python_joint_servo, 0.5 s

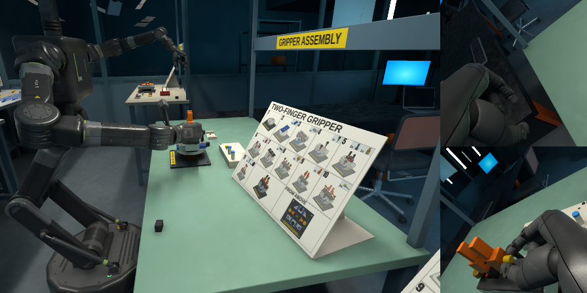R joints 23 61 -36 86 151 -34 -13, 500 -266 151, 6 97 -23, 100 -7 0, 4, tips 16 34 124, 16 59 126, 6 45 63, -10 43 56, -22 42 51. L joints 114 72 -98 93 84 -69 23, 509 424 327, 0 1 -100, -100 0 0, 17, tips 15 -24 124, 16 -69 126, 7 -43 74, -10 -40 66, -21 -39 60. Torso joints 370. Base. Camera 422 -1213 429, 19 92 -35, 98 -20 0
right.servo_j([0.395, 1.057, -0.629, 1.502, 2.633, -0.599, -0.224])
right.gripper.move(0.004)
right.move_thumb(0.016, 0.034, 0.124)
right.move_index(0.016, 0.059, 0.126)
right.move_middle(0.006, 0.045, 0.063)
right.move_ring(-0.010, 0.043, 0.056)
right.move_little(-0.022, 0.042, 0.051)
left.servo_j([1.986, 1.251, -1.717, 1.623, 1.465, -1.206, 0.394])
left.gripper.move(0.017)
left.move_thumb(0.015, -0.024, 0.124)
left.move_index(0.016, -0.069, 0.126)
left.move_middle(0.007, -0.043, 0.074)
left.move_ring(-0.010, -0.040, 0.066)
left.move_little(-0.021, -0.039, 0.060)
torso.move(0.370)
base.move(0.000, 0.000, 0.000)

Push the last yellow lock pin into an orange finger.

right.servo_j([0.504, 1.096, -0.642, 1.550, 2.429, -0.623, 0.002])
right.gripper.move(0.012)
right.move_thumb(0.016, 0.027, 0.124)
right.move_index(0.016, 0.066, 0.126)
right.move_middle(0.006, 0.045, 0.067)
right.move_ring(-0.010, 0.040, 0.060)
right.move_little(-0.022, 0.040, 0.054)
left.servo_j([1.988, 1.251, -1.716, 1.621, 1.467, -1.209, 0.393])
left.move_thumb(0.016, -0.024, 0.124)
left.move_middle(0.007, -0.043, 0.073)
left.move_ring(-0.010, -0.040, 0.065)
torso.move(0.369)
